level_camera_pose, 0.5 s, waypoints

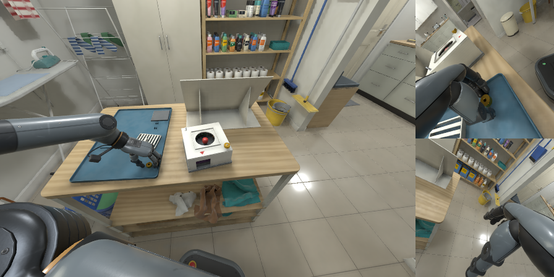R 488 140 133, 0 100 1, 25 -1 97, 96, tips 17 -13 122, 29 106 123, 6 107 125, -18 107 121. L -250 491 333, 0 100 0, -99 0 -12, 34, tips 17 -22 124, 26 -72 125, 6 -72 125, -13 -40 66. Base. Head 15 45. Camera 512, 0 71 70, 100 0 0
R622535283500600501525499597096t500500500i500500500m500500500r500500500 L438623333500600500401500488034t500500500i500500500m500500500r500500500 B500500500 E500500

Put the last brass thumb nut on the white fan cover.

L438623333500600500401500488004t500489500i498513500m500512500
